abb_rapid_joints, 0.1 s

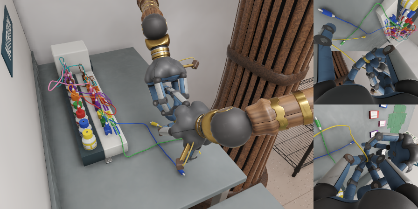R joints 42 35 -105 100 45 -49 28, 526 173 1067, 13 66 -74, 80 37 47, 1, tips 0 -12 179, 11 0 179, -1 9 179, -10 0 178. L joints 71 58 -120 88 -67 52 -5, 529 190 1040, -8 -76 -64, 99 -10 0, 7, tips 0 13 162, 115 0 177, 2 -14 163, -116 0 177. Torso joints 708. Base. Camera 861 629 1562, -40 -67 -63, -86 51 1
T_ROB_R: MoveAbsJ [42.3,35.2,-104.7,99.9,45.4,-49.0,27.7], vmax, fine, tool0;
T_ROB_R: g_MoveTo 0.8;
T_ROB_R: Set_thumb [0.0,-11.6,178.7];
T_ROB_R: Set_index [10.9,-0.5,179.3];
T_ROB_R: Set_middle [-0.5,8.8,178.9];
T_ROB_R: Set_ring [-9.8,-0.2,178.3];
T_ROB_L: MoveAbsJ [71.4,57.6,-120.2,88.0,-67.4,52.3,-4.6], vmax, fine, tool0;
T_ROB_L: g_MoveTo 6.6;
T_ROB_L: Set_thumb [0.0,12.7,162.3];
T_ROB_L: Set_index [115.4,0.4,177.0];
T_ROB_L: Set_middle [2.2,-13.5,162.6];
T_ROB_L: Set_ring [-115.8,0.4,177.2];
Set_torso [708.0];
Set_base [0.0,0.0,0.0];

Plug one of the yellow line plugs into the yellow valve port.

T_ROB_R: MoveAbsJ [42.2,35.3,-104.5,99.9,45.5,-49.1,27.7], vmax, fine, tool0;
T_ROB_R: g_MoveTo 0.0;
T_ROB_R: Set_thumb [0.0,0.5,171.8];
T_ROB_R: Set_index [-9.1,-0.5,167.3];
T_ROB_R: Set_middle [0.5,-10.2,166.9];
T_ROB_R: Set_ring [8.2,-0.3,167.3];
T_ROB_L: MoveAbsJ [71.4,57.6,-120.2,88.1,-67.4,52.3,-4.4], vmax, fine, tool0;
T_ROB_L: g_MoveTo 8.7;
T_ROB_L: Set_thumb [0.0,14.7,162.3];
T_ROB_L: Set_index [115.0,0.4,177.1];
T_ROB_L: Set_middle [1.9,-14.1,162.2];
T_ROB_L: Set_ring [-115.9,0.4,177.0];
Set_base [0.0,-0.1,0.0];
